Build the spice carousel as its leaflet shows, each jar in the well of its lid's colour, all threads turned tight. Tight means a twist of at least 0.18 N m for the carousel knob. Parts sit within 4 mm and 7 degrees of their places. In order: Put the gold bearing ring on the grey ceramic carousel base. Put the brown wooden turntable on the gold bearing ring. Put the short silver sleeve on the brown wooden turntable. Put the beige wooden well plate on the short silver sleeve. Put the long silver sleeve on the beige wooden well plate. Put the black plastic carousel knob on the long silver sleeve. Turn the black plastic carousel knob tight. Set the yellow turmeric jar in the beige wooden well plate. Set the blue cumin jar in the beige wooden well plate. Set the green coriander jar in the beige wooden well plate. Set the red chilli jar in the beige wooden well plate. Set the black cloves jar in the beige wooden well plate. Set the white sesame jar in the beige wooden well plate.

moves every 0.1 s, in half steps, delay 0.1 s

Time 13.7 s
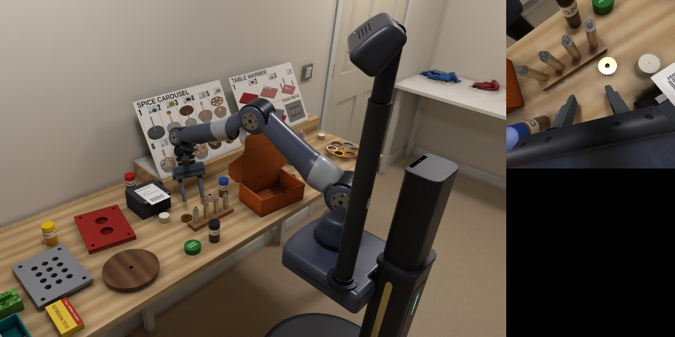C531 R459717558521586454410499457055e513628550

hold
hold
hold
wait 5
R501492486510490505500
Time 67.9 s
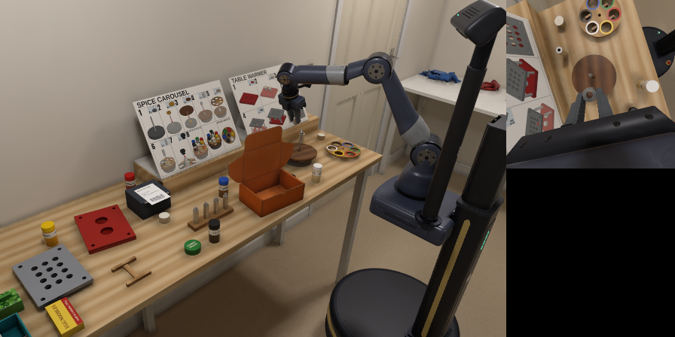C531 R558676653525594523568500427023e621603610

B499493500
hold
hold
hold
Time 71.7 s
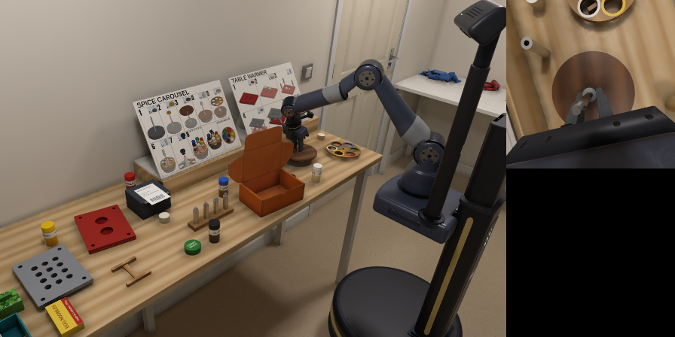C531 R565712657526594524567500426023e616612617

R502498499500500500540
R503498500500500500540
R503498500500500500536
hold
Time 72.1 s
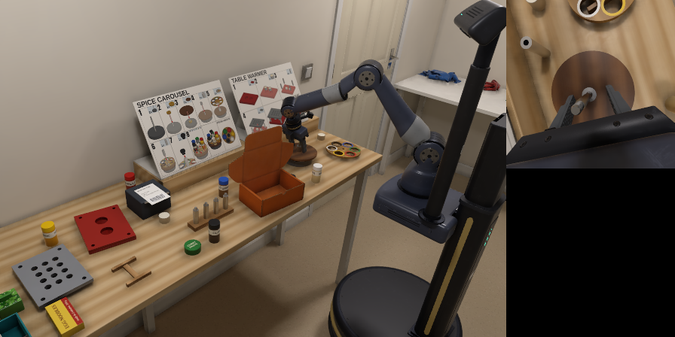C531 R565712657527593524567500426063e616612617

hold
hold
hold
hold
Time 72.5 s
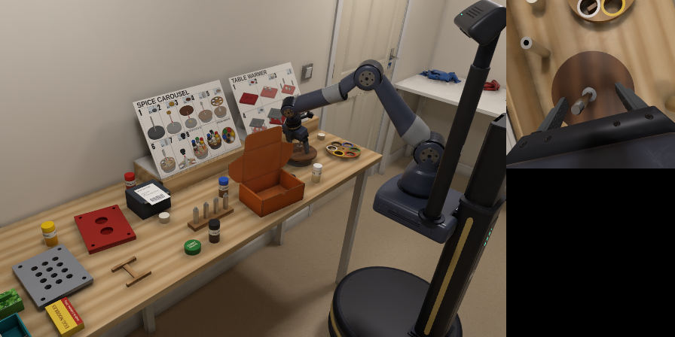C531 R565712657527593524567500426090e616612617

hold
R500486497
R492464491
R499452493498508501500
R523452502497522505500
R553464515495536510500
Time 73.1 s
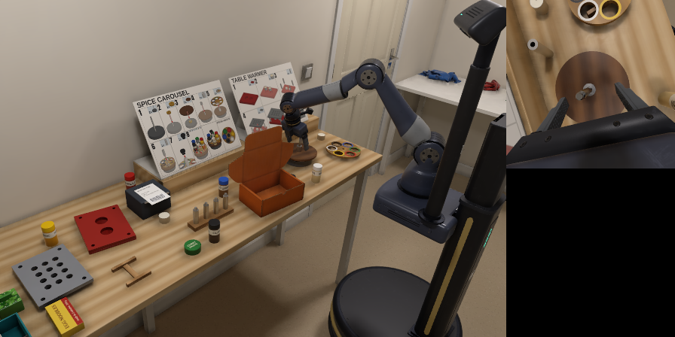C531 R564706656527594523566499424090e617610616

R579476527494546511500
R594486535493554514500
R598494536495556515500
R599502538496556514500
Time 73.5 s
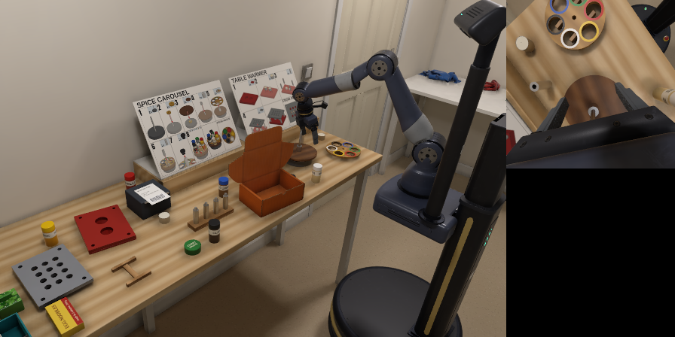C531 R579700661524597510537500407090e629602620

R596508541496556514500
R595514542499556514500
R595518542502556514500
R594528540505558514500
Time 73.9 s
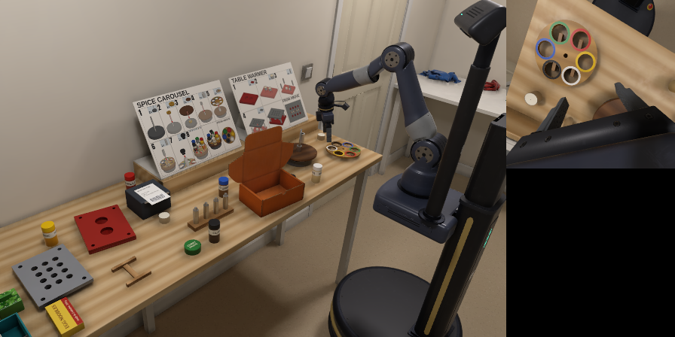C531 R600702671515599499494500400090e642596625

R588540540505556514500
R570548532506550513500
R544550520506540510500
R522540510504526505500
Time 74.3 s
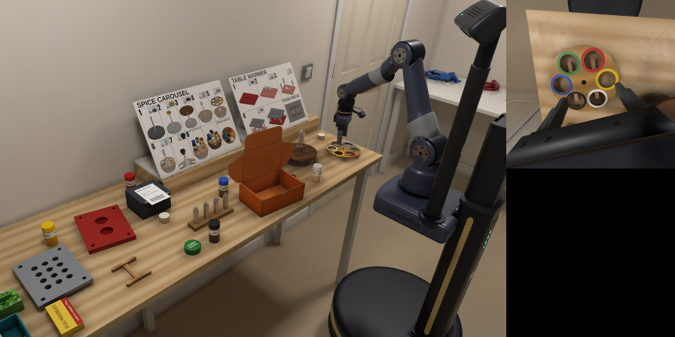C531 R618711679503600498454500411090e652595630

R508516503501510502500
R503502500
hold
hold
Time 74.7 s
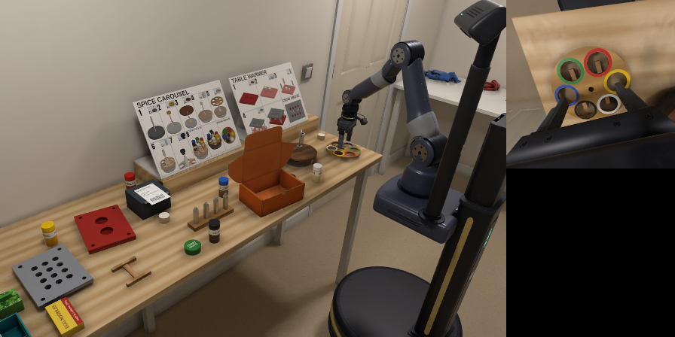C531 R621716681500600499443499418090e652596632

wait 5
R500514497
R500528497502502499500
R500532497
R502526499501500502500
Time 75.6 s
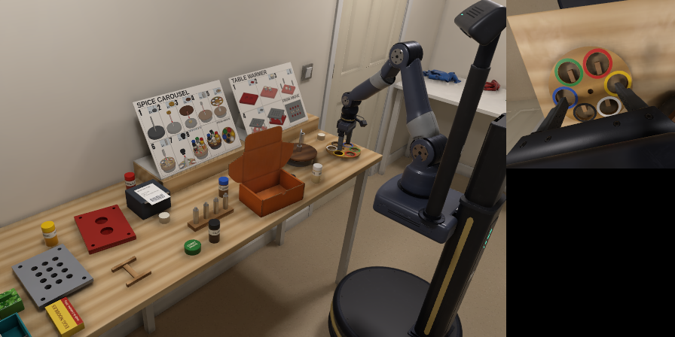C531 R621719681500600500443500418090e651597634

R503514500
R502504499
R502500499
hold
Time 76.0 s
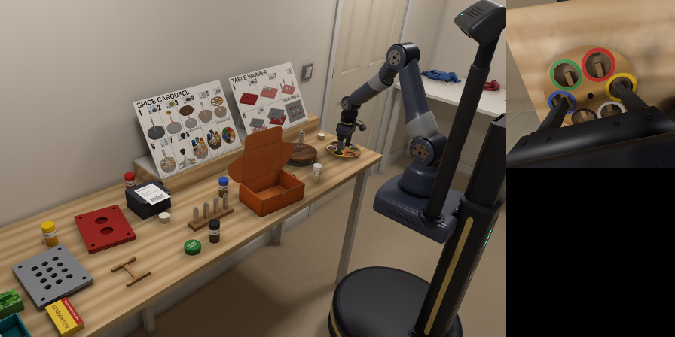C531 R621723681500600500443500418090e650599636

hold
hold
R502498499500500500470
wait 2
R500500500
hold
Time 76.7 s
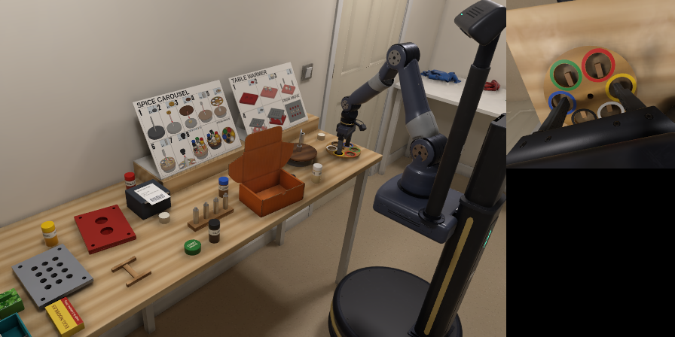C531 R621723680500600500443500418086e650599636

hold
hold
hold
R502486499500494500500
R502462499500484500500
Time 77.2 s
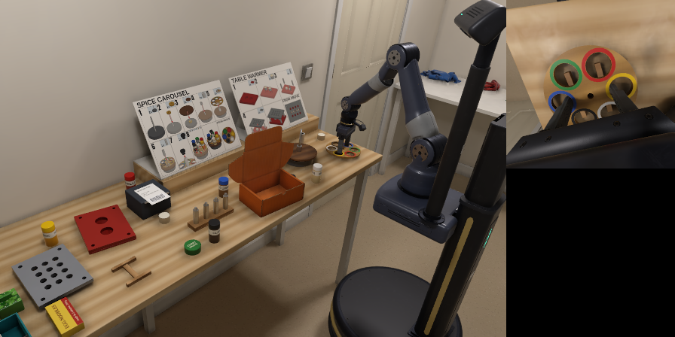C531 R621723681500600500444500417070e650599636

R499442498500468500500
R493434495500448500500
R488430492500434500500
R483430486499430498500
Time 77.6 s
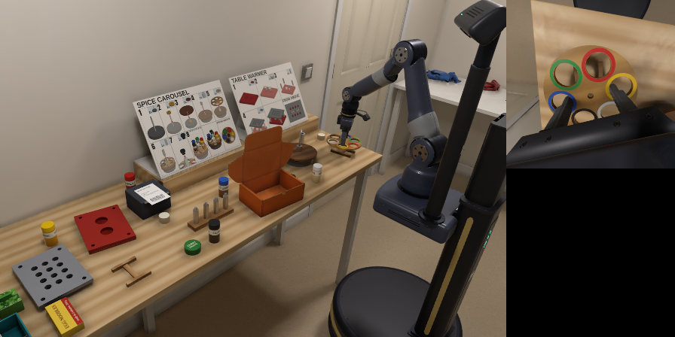C531 R619710680500600501472501404070e653594630

R476436481499430498500
R469438479500430500500
R465442478498430501500
R461448473497430500500
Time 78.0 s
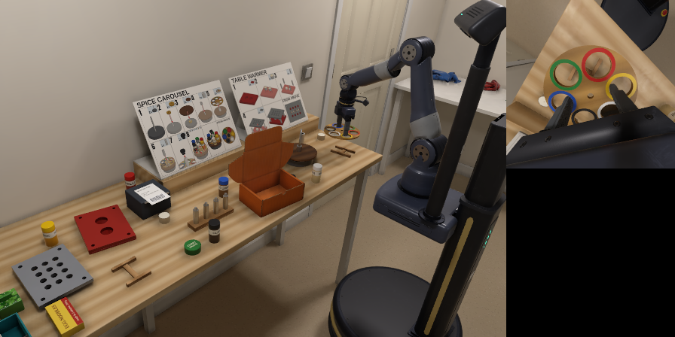C531 R613696676500600501526501403070e656590621

R455454470500432500500
R451458468500430500500
R448462465500428500500
R446466465498430501500
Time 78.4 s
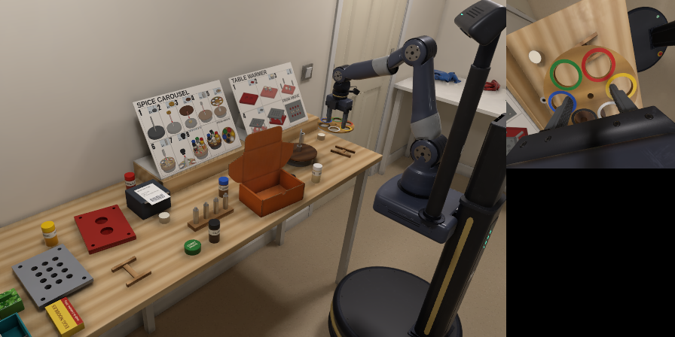C531 R604687670500600500567500426070e655588616

R446472465498430501500
R444476464500430500500
R445480461500430500500
R445484461498432501500
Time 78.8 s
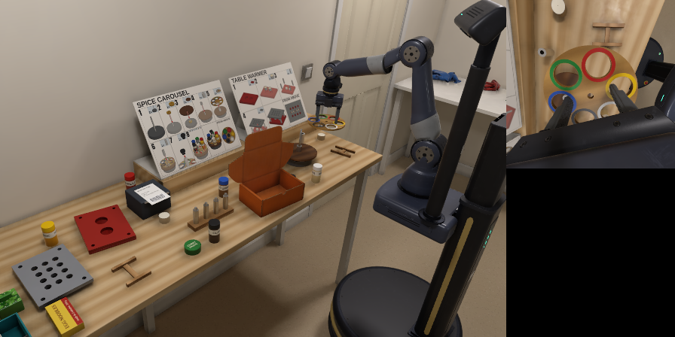C531 R590680661500600501598500478070e652588613

R442488461498430501500
R442492461500430500500
R443498462500432500500
R442504463500432500500
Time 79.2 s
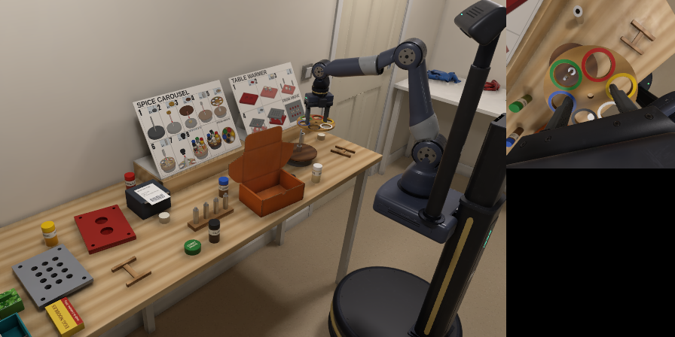C531 R577678652500600501595500531070e646590611

R451514468498438501500
R466520476498450501500
R483518486500466500500
R495508494500486500500
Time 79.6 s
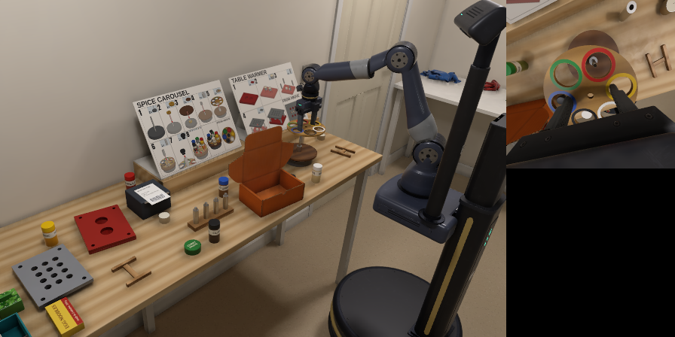C531 R568681646500600500575500566070e639593611

hold
hold
hold
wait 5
R498506531
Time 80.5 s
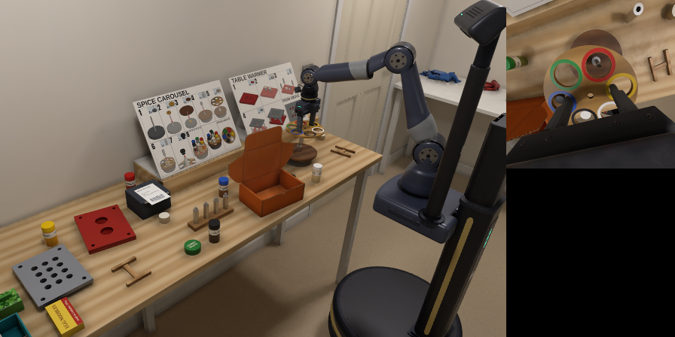C531 R567682645500600500571500571070e638593611

R494512561
R494514561
R495514546
R498514525
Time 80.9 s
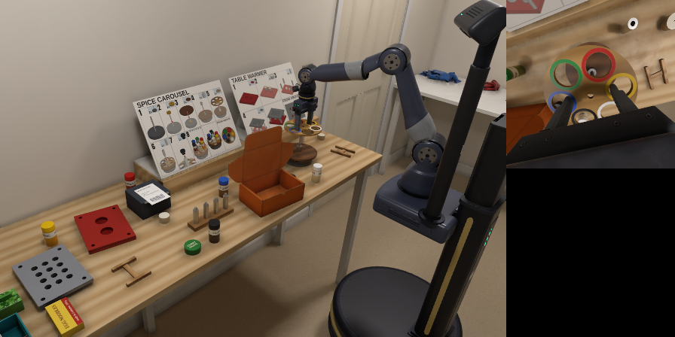C531 R566684655500600500571500570070e635597616

R501514507
R503514497
R503516497
R503520500
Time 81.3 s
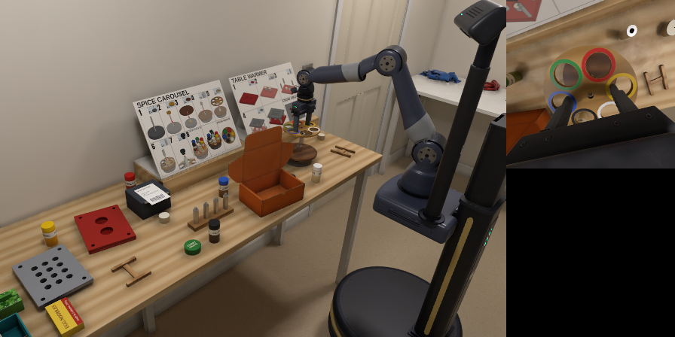C531 R565688658500600500571500570070e633599618

R503526500
R503540500
R502552499
R502560499
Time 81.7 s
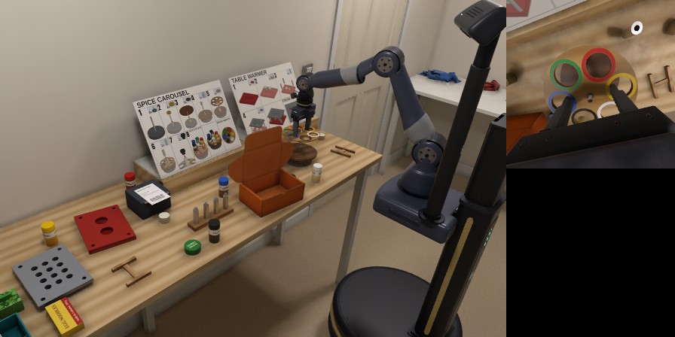C531 R565695658500600500571500570070e631600619

R503560500
R503540500
R504522499
R502508499
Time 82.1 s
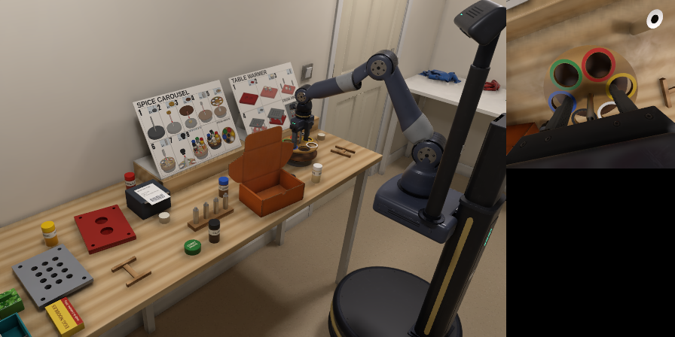C531 R565707658500600500571500570070e627604622

hold
R503502500
hold
hold
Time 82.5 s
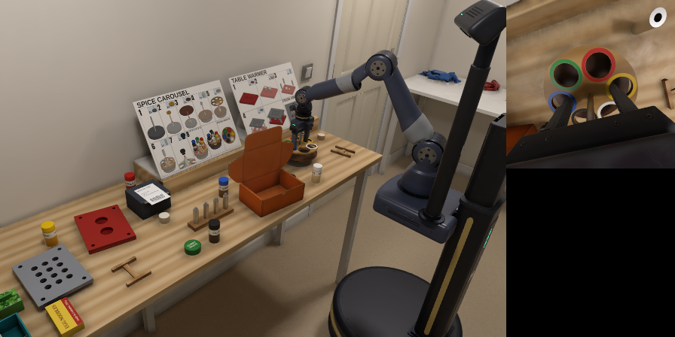C531 R565708658500600500571500570070e627604622

hold
R503498500
hold
hold
hold
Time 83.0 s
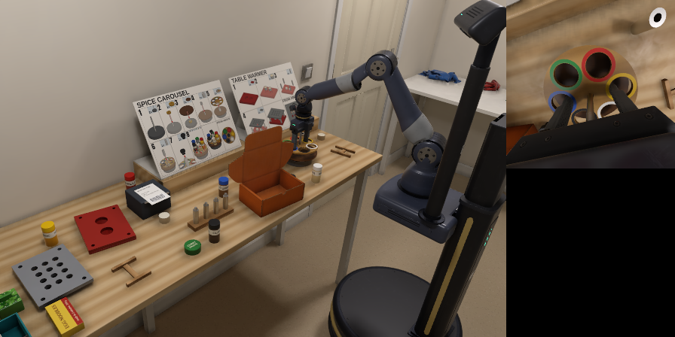C531 R565708658500600500571500570070e627604622

R502498499500500500514
hold
hold
hold
R503490500
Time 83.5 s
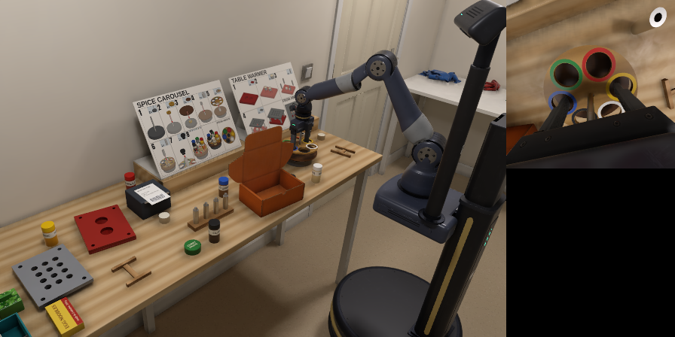C531 R565708658500600500571500570084e627604622

R503466500
R503438503500504500500
R505414509500512500500
R507412520500516500500
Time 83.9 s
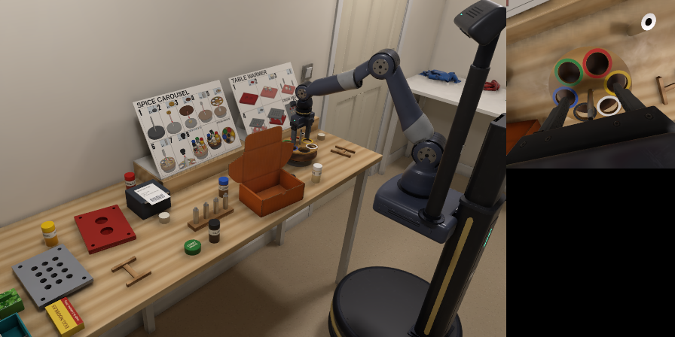C531 R565700658500600500572500570084e629602620

R509428537500516500500
R512456556500516500500
R516494573500516500500
R520524584500518500500
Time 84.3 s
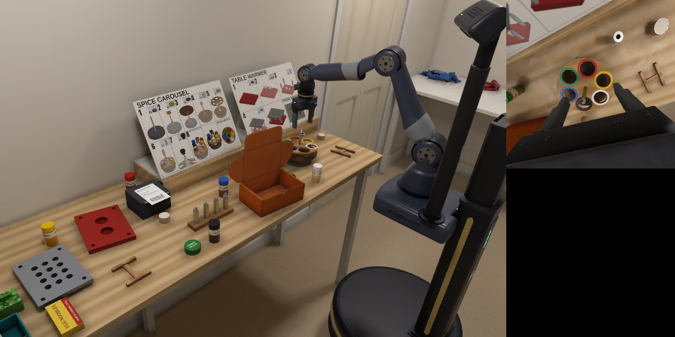C531 R567685666500600500580500560084e633600622

R520544586500520500500
R519556579500518500500
R518566575500518500500
R515564566501518502500
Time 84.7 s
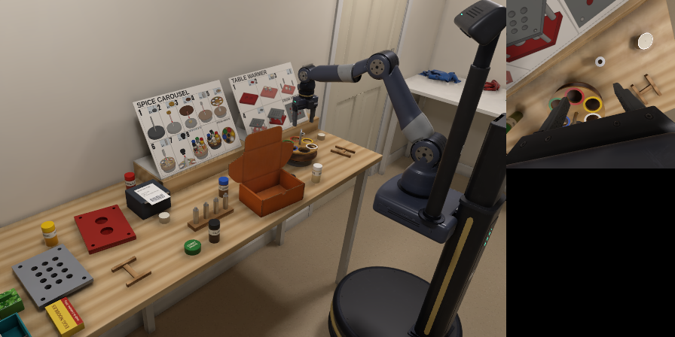C531 R570692682500600500587500550084e631607633

R512554550501514502500
R508536533501510502500
R506516516
hold
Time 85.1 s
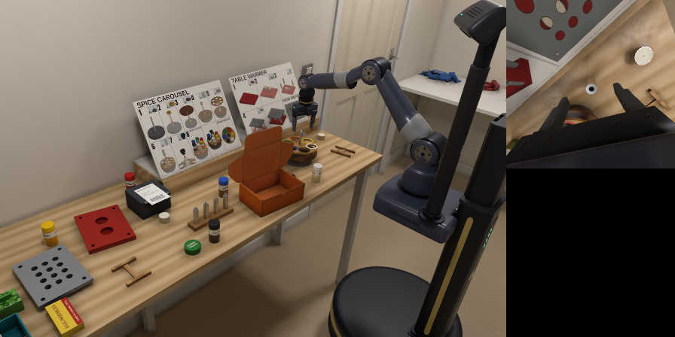C531 R572706696500600500592500539084e628616641

hold
hold
hold
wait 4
R502518496500500500460
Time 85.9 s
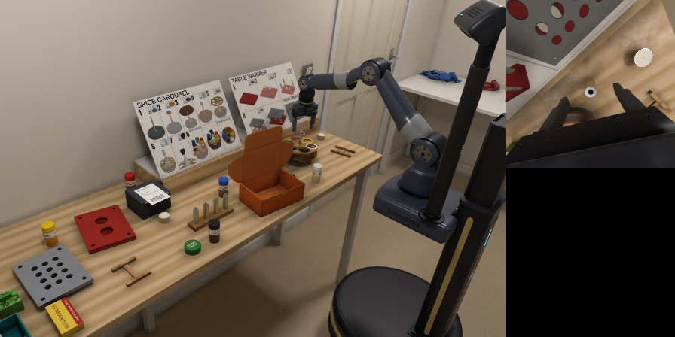C531 R572706697500600500592500538084e628616642

R502536493500500500460
R502542496499500498460
R503536497500500500468
R502522499
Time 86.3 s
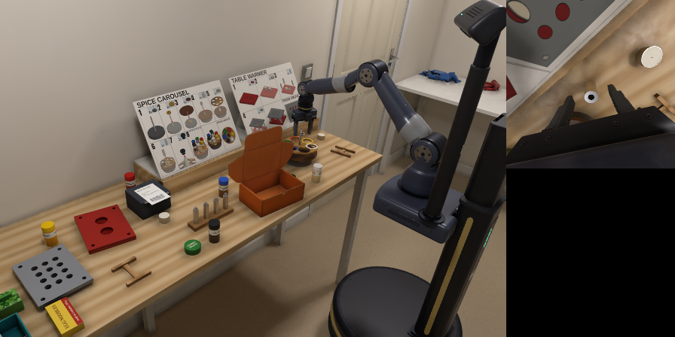C531 R572714696500600500592500538060e627618643

hold
hold
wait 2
R503498500500500500469
hold
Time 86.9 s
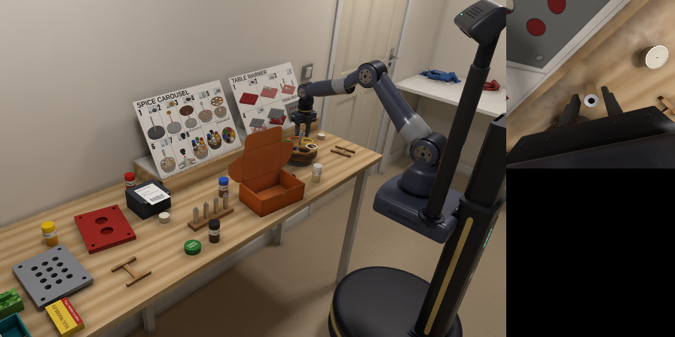C531 R572716696500600500592500538042e626619643

hold
hold
hold
hold
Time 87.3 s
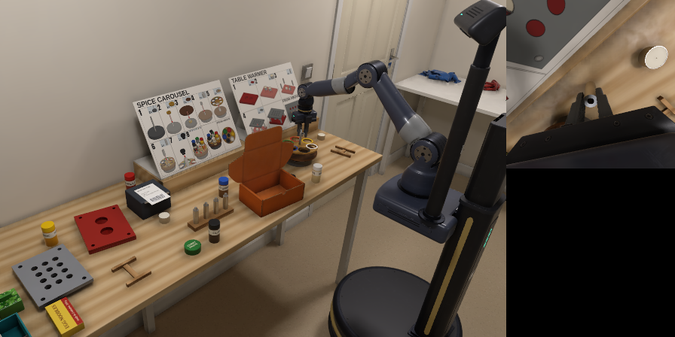C531 R572716696500600500592500538022e626619643

R502484499
R502458499
R500430494
R501410489
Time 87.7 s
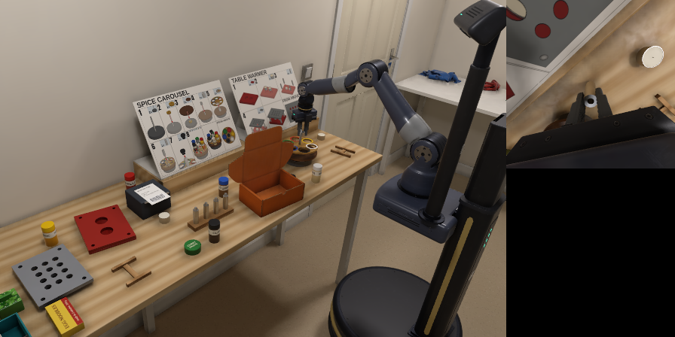C531 R572713696500600500592500538021e627617642

R499404477
R497404466
R493410453
R491418438
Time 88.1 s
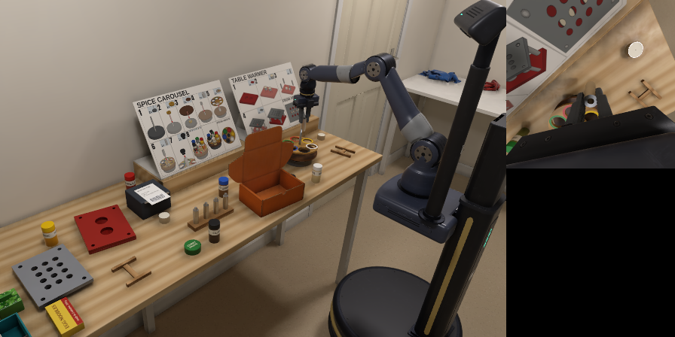C531 R572694692500600500592500538021e631609636

R491430426
R490444419
R487456413
R487466406
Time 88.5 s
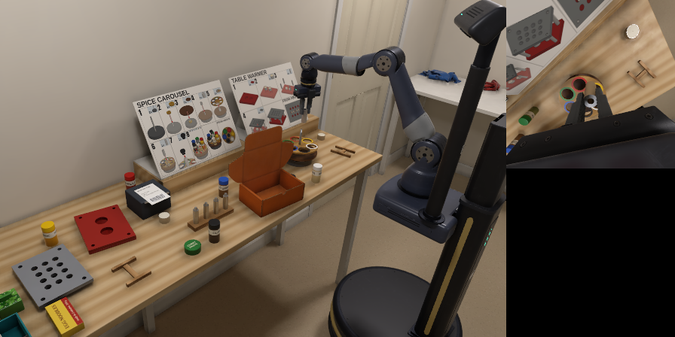C531 R569676676500600500592500538021e635600625

R489478414
R492488430
R496494456
R500496482
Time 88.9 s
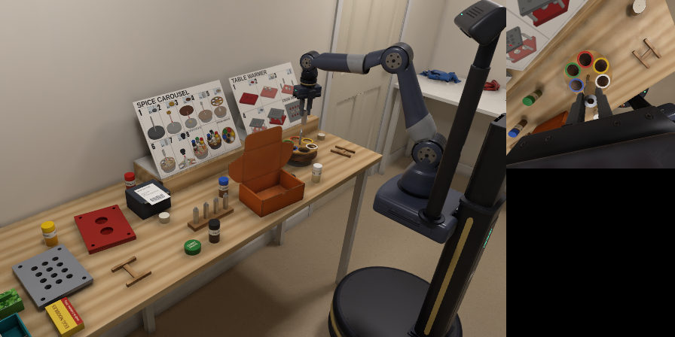C531 R567671657500600500592500538021e638595615

hold
hold
hold
hold
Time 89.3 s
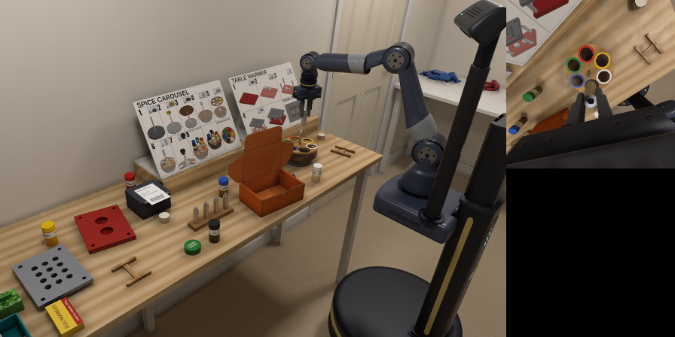C531 R566671655500600500592500538021e638595614

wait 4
R496514511
R492528521
R495526515
R498518504
R502514499
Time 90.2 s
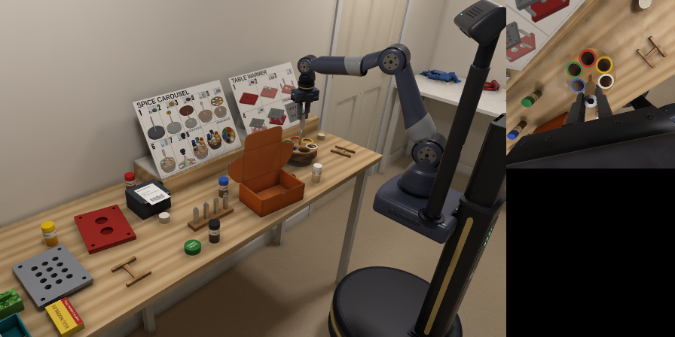C531 R565676658500600499592500538021e636597617

R504518499
R503520500
R503524500
R503536497
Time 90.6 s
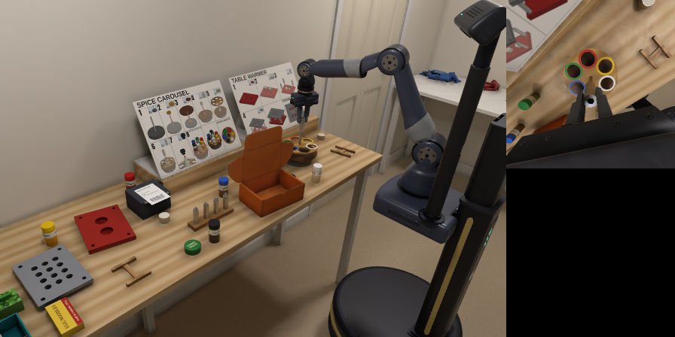C531 R565679658500600500592500538021e635597617

R502548499
R502552499
R503550500
R503538500
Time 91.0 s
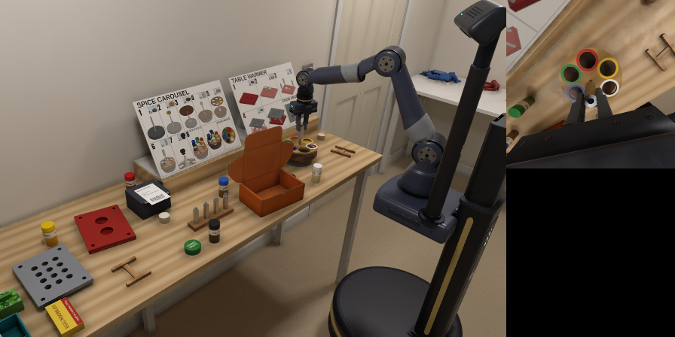C531 R565690658500600500592500538021e632599619

R502522499
R502508499
hold
hold
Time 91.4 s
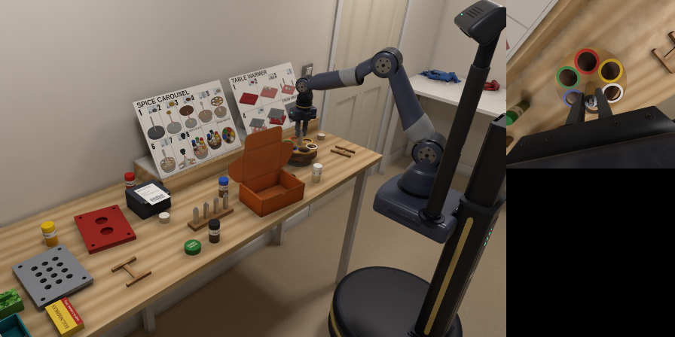C531 R565696658500600500592500538021e631601620

R502500499500500500540
R502500499500500500540
R503498500500500500540
R503498500500500500532
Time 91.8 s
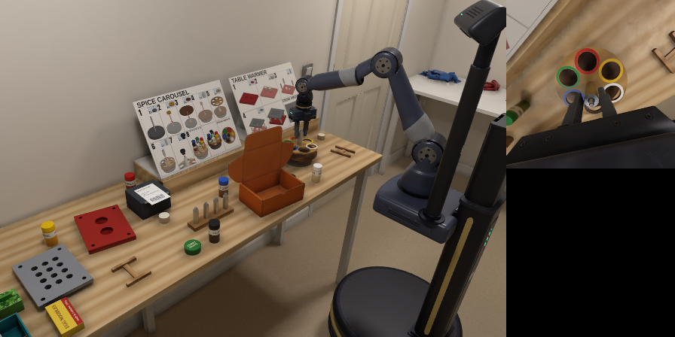C531 R565696658500600500592500538035e630601620

R503498500
hold
hold
hold
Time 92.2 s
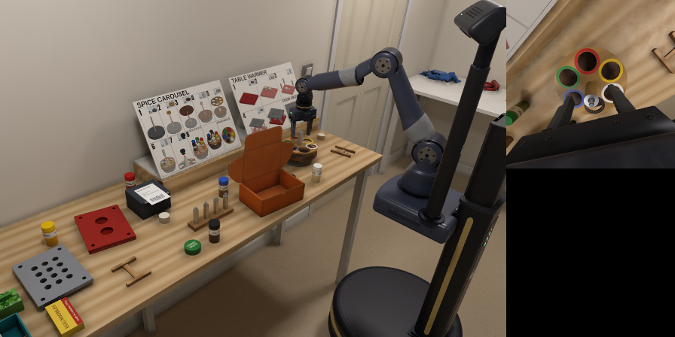C531 R565696658500600500592500538067e630601620

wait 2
R503484500
R503462500
R505454493501498502500
R508466479505494503500
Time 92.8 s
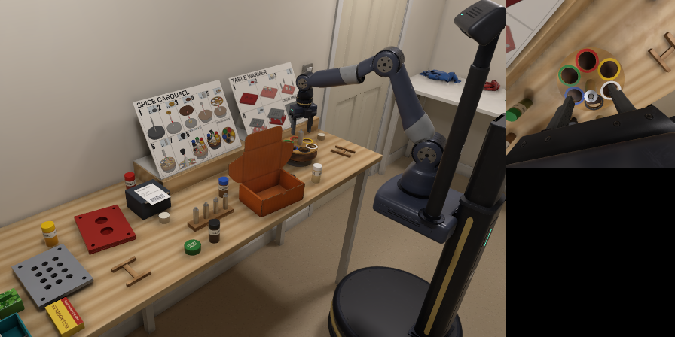C531 R565692658500600500592500538067e632600619

R515488460508488506500
R521508436512482508500
R522524419515476511500
R517532410516474512500
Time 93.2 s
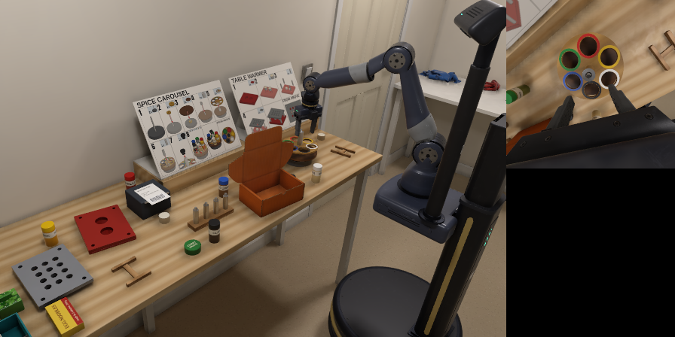C531 R568690647495600507588501548067e638594612

R509536413516476512500
R501540416518476511500
R493542422515476511500
R484542429515476511500
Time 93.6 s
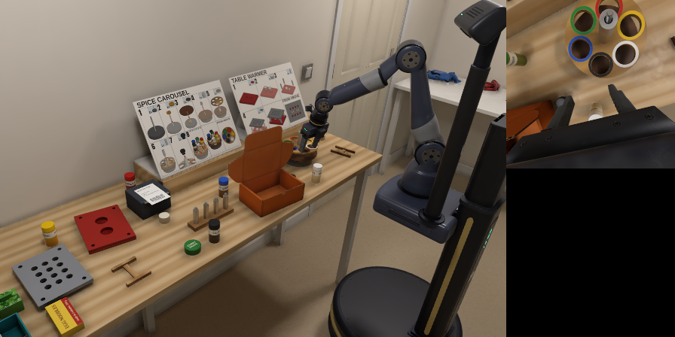C531 R570698630485597517578501562067e643590602

R476540442512482508500
R469538450508488506500
R467534462504492505500
R469526474
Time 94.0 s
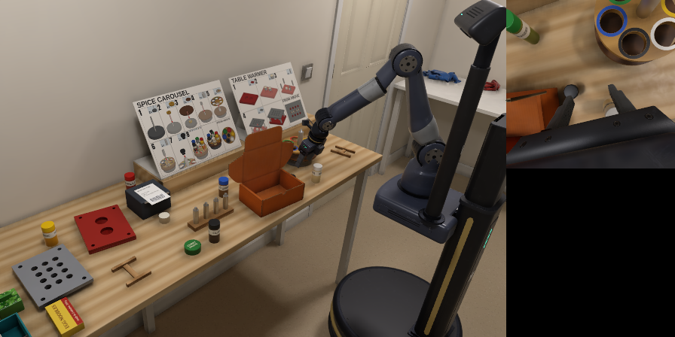C531 R563708615476594524568499573067e637592596

R478516484
R492508494
hold
hold
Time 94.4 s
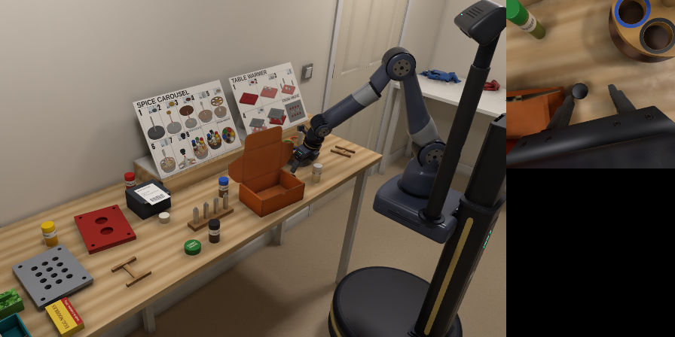C531 R559711612475594524568499574067e632595595

hold
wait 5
R489510499500502500500
R479522497498504501500
R478530496498504501500
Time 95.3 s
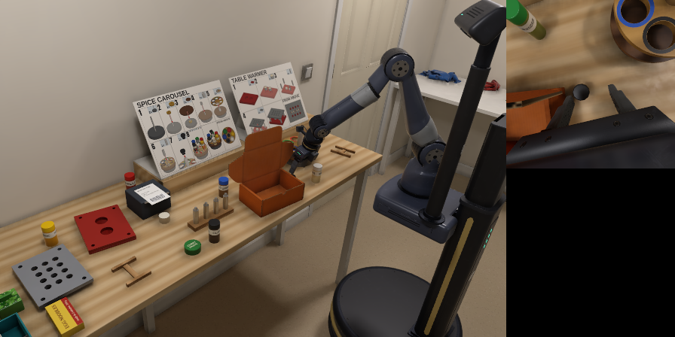C531 R558713612475594524568500573067e631595595

R482532497500504500500
R492532499
R500526500
R503514500
